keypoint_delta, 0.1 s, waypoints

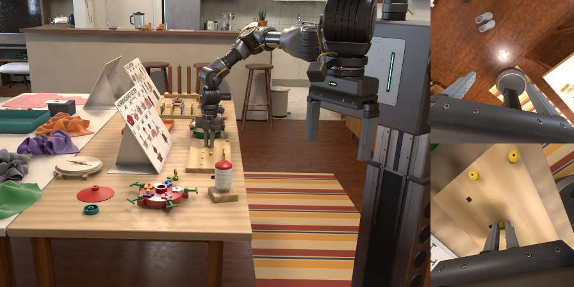R -16 562 1725, 0 100 1, 93 1 -36, 13. L 216 228 717, 0 100 0, -52 0 85, 110. Base. Camera 597, 0 31 95, 100 -2 0

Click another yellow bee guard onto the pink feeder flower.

R500482498511501495487501505 L500500500 B500500501
